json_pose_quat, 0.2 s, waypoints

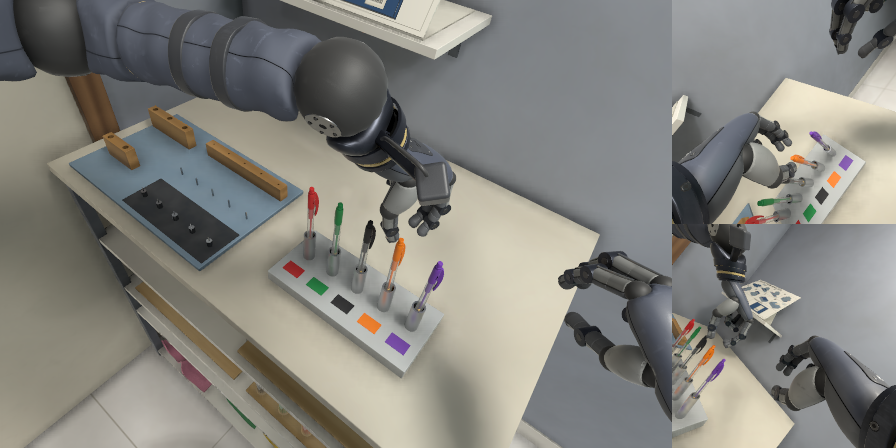R 537 -258 241, 55 49 -68, 50 46 73, 22, tips 15 28 125, 23 66 125, 7 66 126, -10 40 66, -21 39 60. L 545 -69 203, 0 0 -100, -93 38 0, 24, tips 15 -27 124, 24 -66 125, 7 -66 125, -10 -40 66, -21 -39 60. Base. Camera 214 -182 553, 58 38 -72, 61 -79 8
{"right": {"position": [0.537, -0.258, 0.241], "rotation": [0.164, 0.372, 0.838, 0.364], "gripper": 0.022, "thumb": [0.015, 0.028, 0.125], "index": [0.023, 0.066, 0.125], "middle": [0.007, 0.066, 0.126], "ring": [-0.010, 0.040, 0.066], "little": [-0.021, 0.039, 0.060]}, "left": {"position": [0.545, -0.069, 0.203], "rotation": [0.000, 0.559, -0.829, 0.000], "gripper": 0.024, "thumb": [0.015, -0.027, 0.124], "index": [0.024, -0.066, 0.125], "middle": [0.007, -0.066, 0.125], "ring": [-0.010, -0.040, 0.066], "little": [-0.021, -0.039, 0.060]}, "base": [0.000, 0.000, 0.000]}

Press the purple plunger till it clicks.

{"left": {"position": [0.544, -0.067, 0.184], "rotation": [-0.001, 0.558, -0.830, 0.000], "index": [0.024, -0.067, 0.125], "middle": [0.007, -0.065, 0.125], "little": [-0.021, -0.039, 0.059]}}
